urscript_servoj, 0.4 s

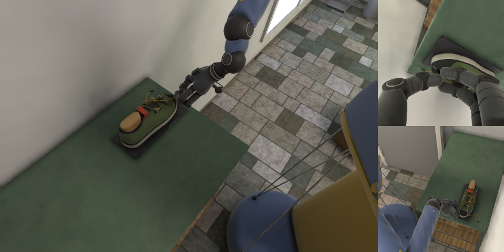R joints 74 74 -112 134 -25 -59 34, 609 -375 89, 65 -6 -76, 13 99 3, 0, tips 0 -9 158, 15 8 159, -15 6 159. Torso joints 819. Base. Camera 585 218 792, -2 -54 -84, -100 -4 5
servoj([1.2945, 1.2872, -1.9556, 2.3321, -0.4371, -1.0247, 0.5915])
rq_move(255)
set_thumb([0.000, -0.009, 0.158])
set_index([0.015, 0.008, 0.159])
set_middle([-0.015, 0.006, 0.159])
set_torso([0.819])
set_base([0.000, 0.000, 0.0000])

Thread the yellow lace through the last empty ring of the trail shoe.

servoj([1.4393, 1.2927, -1.8911, 2.3549, -0.9553, -0.7704, 1.0622])
set_thumb([0.000, -0.008, 0.158])
set_index([0.015, 0.006, 0.159])
set_middle([-0.015, 0.005, 0.158])
set_base([0.000, 0.000, -0.0005])
